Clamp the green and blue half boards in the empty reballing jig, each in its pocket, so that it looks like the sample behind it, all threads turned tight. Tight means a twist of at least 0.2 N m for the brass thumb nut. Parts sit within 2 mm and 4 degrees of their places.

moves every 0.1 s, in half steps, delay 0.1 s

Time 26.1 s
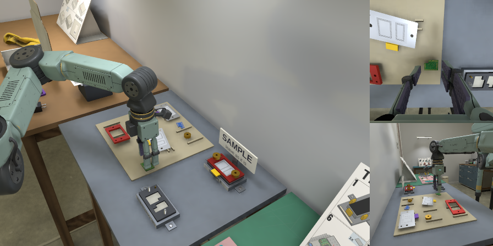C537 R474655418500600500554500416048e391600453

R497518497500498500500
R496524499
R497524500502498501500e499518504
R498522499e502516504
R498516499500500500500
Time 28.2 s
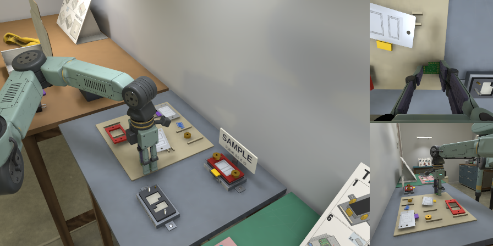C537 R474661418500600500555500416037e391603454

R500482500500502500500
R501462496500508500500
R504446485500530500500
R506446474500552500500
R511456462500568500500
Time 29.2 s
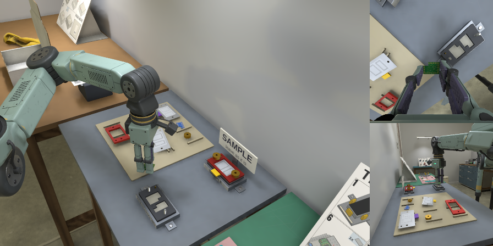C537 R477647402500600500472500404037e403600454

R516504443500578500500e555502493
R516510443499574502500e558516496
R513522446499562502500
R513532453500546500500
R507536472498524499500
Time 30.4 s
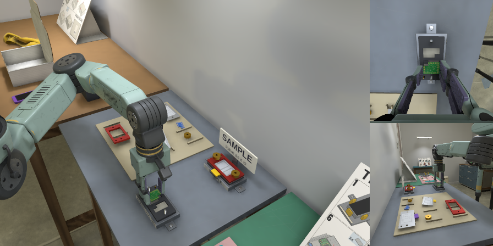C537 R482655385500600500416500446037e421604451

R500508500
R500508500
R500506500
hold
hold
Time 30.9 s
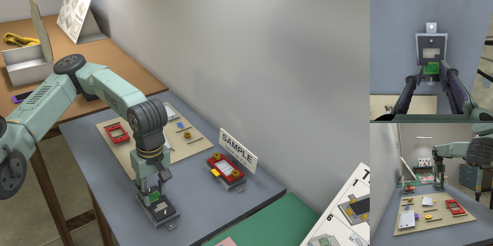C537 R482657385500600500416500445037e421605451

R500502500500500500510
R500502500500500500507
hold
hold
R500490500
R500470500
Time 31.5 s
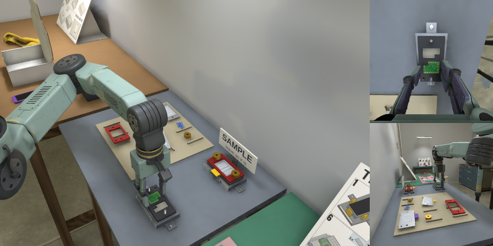C537 R482657385500600500416500446044e421605452

R505450519500502500488
R511440553
R517448586500504500500e448464504
R521470613500508500500e438474506
R522490624500512500500e450502508
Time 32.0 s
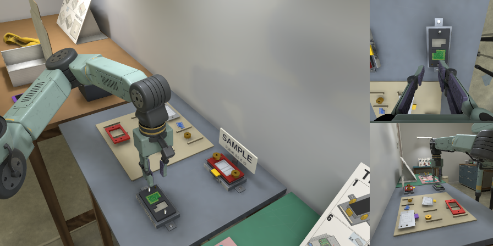C537 R484645395500600500415500447032e415599452

R525500627500512500500e456490503
R525502630501512498500e464482499
R524498628503512500500
R524500631503512500500
R525502630501512498500
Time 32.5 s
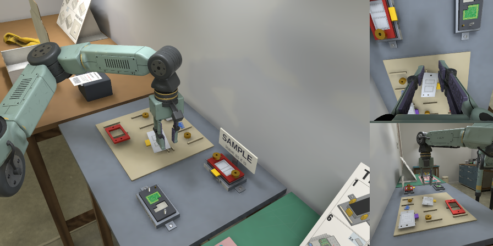C537 R490644429499600499410499457032e405597453

R525506627501512498500
R525512627503512500500
R522526612503510500500
R517540592504506498500
R512544564504504498500
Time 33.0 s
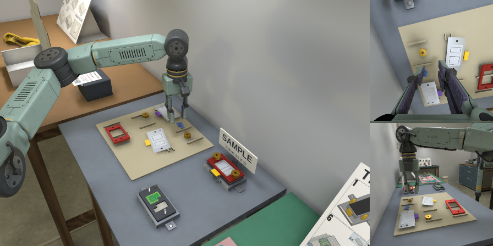C537 R497646462499600498406499466032e408601453

R508540535
R505528512
R503514503
R501504498
hold
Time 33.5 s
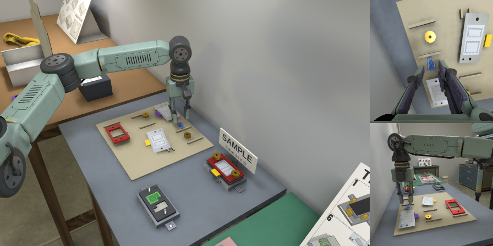C537 R499655471500600500405500468032e410605454

hold
R500510500
R501518498500502500500
R500524497
R500524497
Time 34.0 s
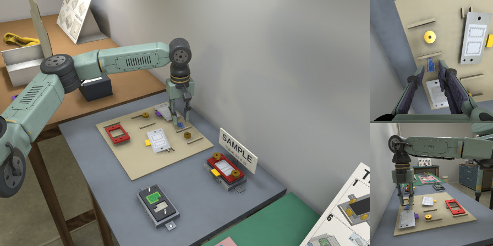C537 R499657470500600500405500468032e410606454

R500522500
R500516500
R500508500
hold
R500500500500500500482
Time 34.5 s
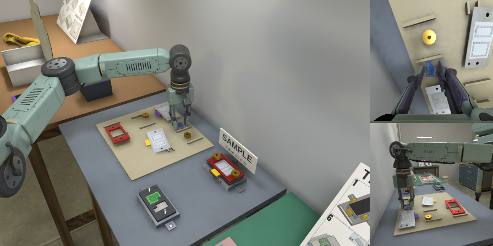C537 R499661470500600500405500469032e410609454

hold
R500502500
hold
hold
hold
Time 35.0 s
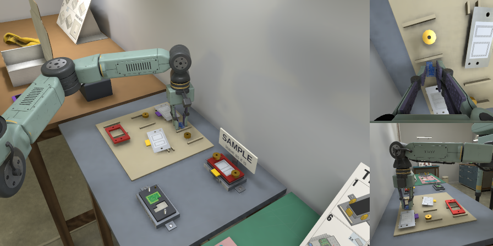C537 R499661470500600500405500469022e410609454

hold
R500500500500500500490
hold
hold
hold
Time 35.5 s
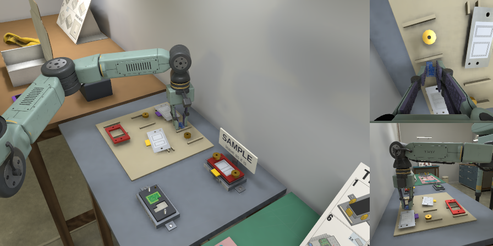C537 R499661470500600500405500469021e410609454

hold
R500482500
R498462496500502500500
R492440478500512500500
R484430456500522500500
R474446434499532502500
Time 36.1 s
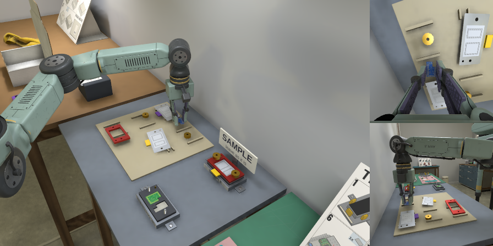C537 R498654468500600500404500472021e409605454

R468466416499540502500
R462484404499546502500e462484499
R462496404499544502500e464474496
R462504401499546502500e468484497
R464510403497546500500e477500499
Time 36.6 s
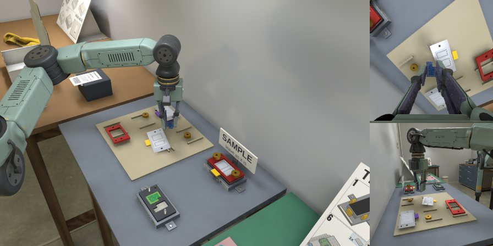C537 R489645447500600501400500508021e400598453

R464522408496544502500
R466534415499540502500
R475550433497530500500
R484560456497518500500
R492552481
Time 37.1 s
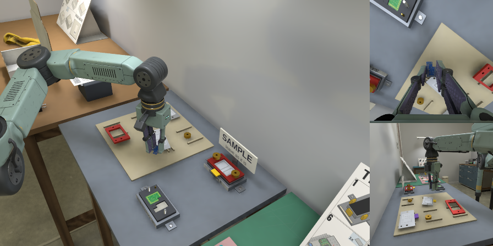C537 R480653424500600501410500543021e396601454

R498538493
R500520500
hold
R500500500
hold
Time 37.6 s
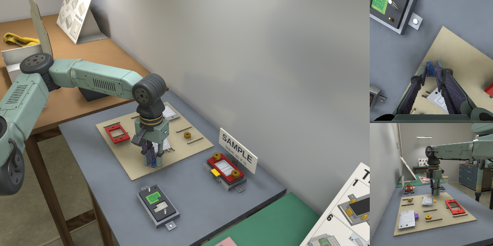C537 R479661421500600500411500546021e395606455

R500500500500502500511
hold
R500500500500500500500
hold
R500498500
R500486500500494500500
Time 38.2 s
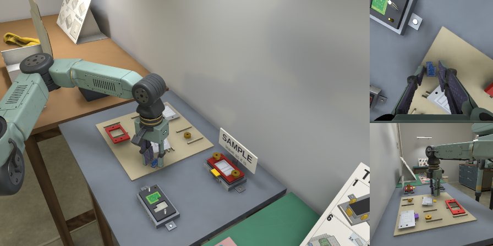C537 R479661421500600500411500546032e395606455

R500476500500484500515
R500480500500462500500
R500490500500438500500
R502494501500424500500
R500494500500418500500
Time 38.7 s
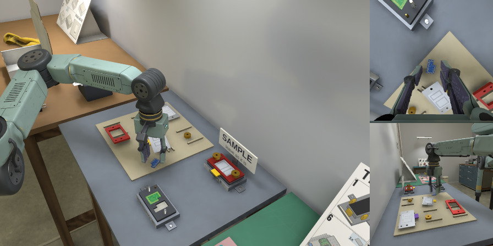C537 R479657421500600500402500520046e395602454

R500494500500414500500
R500496500500414500500
R501494498500416500500
R501494498500418500500
R503496500500426500500
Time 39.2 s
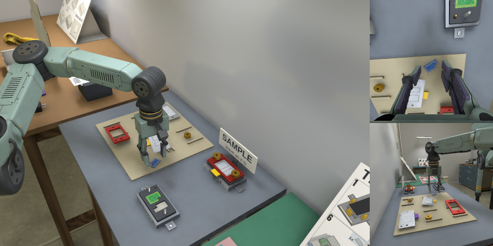C537 R480656421500600500416500446047e395595452

R503496500500438500500
R503498500498458499500
R503498500500472500500
R501498498500486500500
R501500498
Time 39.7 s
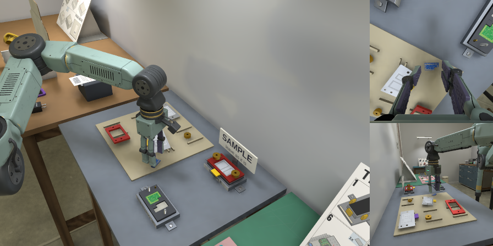C537 R480655421500600500452500412047e395590451

hold
hold
R500508500
R500516500
R500524500
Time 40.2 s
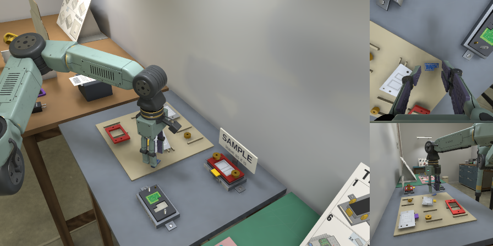C537 R480655421500600500454500411047e395590451

R500524497
R498520499
R500514500
R500508500
hold
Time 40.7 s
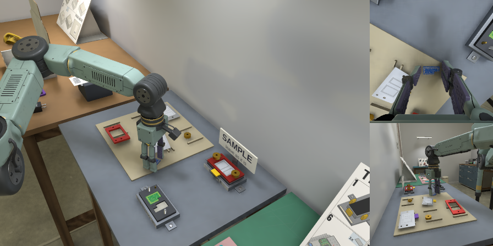C537 R480661421500600500453500412047e396592452

hold
R500500500500500500483
hold
hold
hold
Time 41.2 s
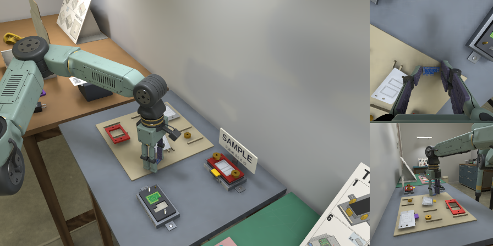C537 R480661421500600500453500412042e396592452

R502502501
hold
hold
R500502500500500500490
hold
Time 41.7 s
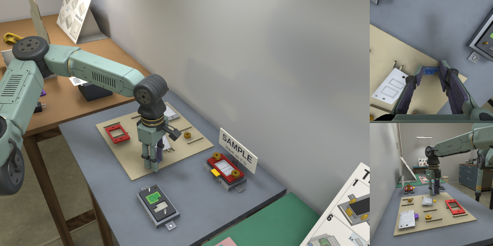C537 R480661421500600500453500412037e396592452

hold
hold
hold
R500484500
R501464496500502500500
R503442477500510500500
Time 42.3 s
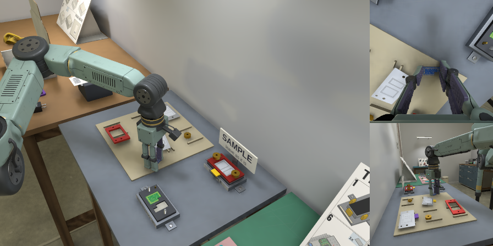C537 R480660421500600500453500412037e396592452

R506434455500518500500
R511444426500528500500
R515466406499534502500e562504500
R518486396499536502500e583526503
R518498396499536502500e588522497
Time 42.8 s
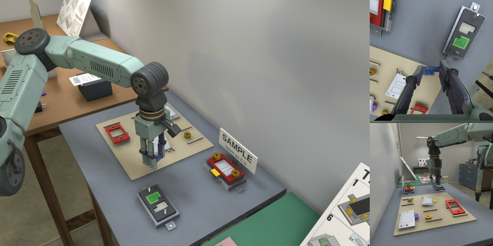C537 R483646406500600500437501422037e403587450

R517506395500536500500
R516512402500532500500
R512526419498522499500
R510538441497512500500
R505538468497506500500
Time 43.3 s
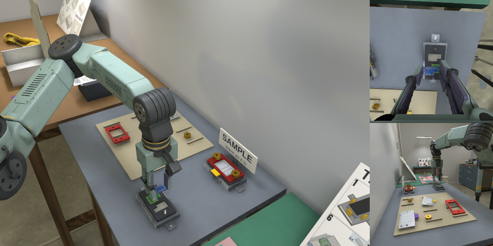C537 R487649380500600501418500443037e425589446

R503530490
R500516500
R499506502
hold
hold
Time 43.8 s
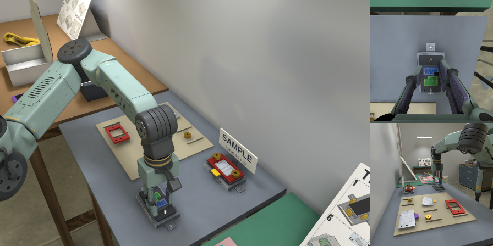C537 R487655376500600500416500446037e429591446

hold
R502504501
R502508501
R500508500
R500508500
hold
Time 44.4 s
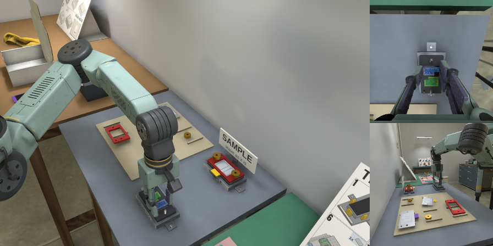C537 R488656377500600500416499446037e429592446

hold
R500502500500500500510
R500502500500500500507
hold
hold
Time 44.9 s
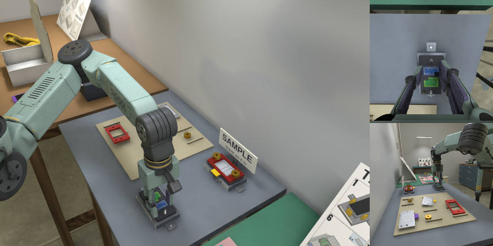C537 R488657377500600500416500445040e430592446

R500498500
R500480500
R498458506500498500496
R492446535500488497500
R484446567500474497500
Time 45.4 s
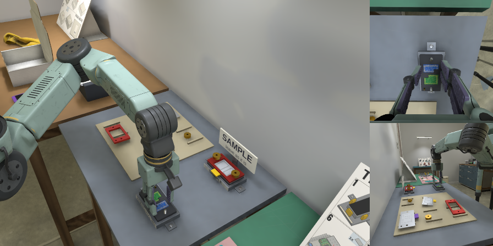C537 R487653377500600500416500445041e428590446

R479464586497458497500
R476484592495448496500
R476496592497442495500
R476500592499440494500
R476500592499442494500
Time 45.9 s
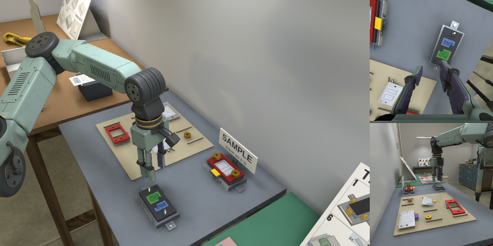C537 R482645399504600498444501417040e404589450

R477500595499442494500
R478502593499440494500
R477504595502438494500
R477506595504440495500
R479512594504444495500
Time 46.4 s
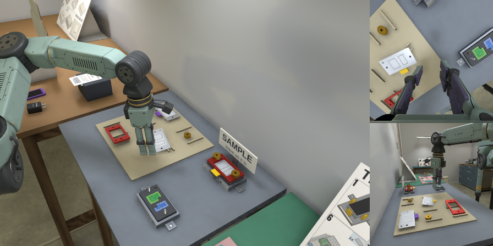C537 R476645423510599501496502400040e383588449

R481524586502454494500
R486532574503468497500
R493534549501482498500
R499532523503492500500
R501518506
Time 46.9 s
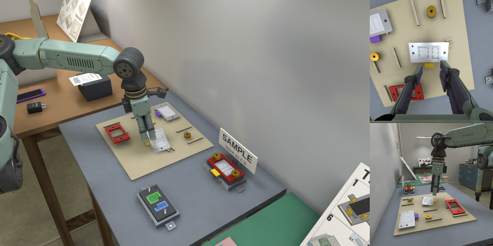C537 R472651444512599507532503405040e375590448

R500506500
R500500500
hold
R500500500
R502508501
R502518501
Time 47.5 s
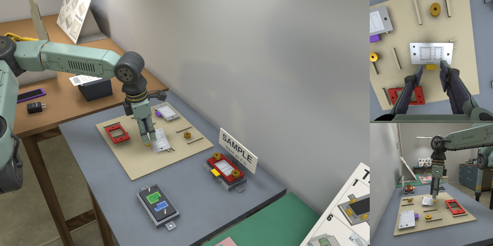C537 R472654445512599508533504406040e375591448

R503524503
R503524503
R502520501e501518506
R503516500
R502508501
